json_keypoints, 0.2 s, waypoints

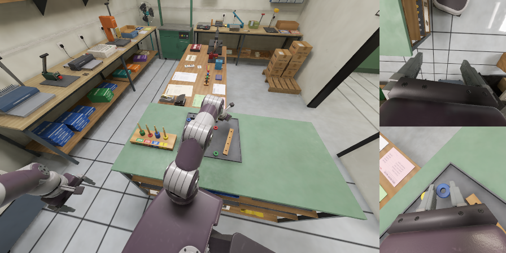R -2 -830 86, -30 -64 -71, -91 42 0, 35. L 434 13 213, 0 0 -100, -11 99 0, 94. Base. Head -65 50. Camera -27 -73 802, 27 -58 -77, -90 -43 0
{"right": {"points": [34.1, -752.3, 170.2, 23.3, -840.9, 85.5, -26.4, -818.2, 85.6]}, "left": {"points": [434.2, 13.1, 332.5, 427.5, 69.5, 212.4, 440.5, -43.8, 212.6]}, "base": [0.0, 0.0, 0.000], "head": [-1.131, 0.873]}

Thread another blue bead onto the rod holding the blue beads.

{"right": {"points": [68.6, -715.8, 190.5, 47.7, -796.6, 103.7, 29.0, -789.4, 103.8]}, "left": {"points": [434.3, 13.1, 332.5, 427.6, 69.4, 212.4, 440.6, -43.8, 212.7]}}
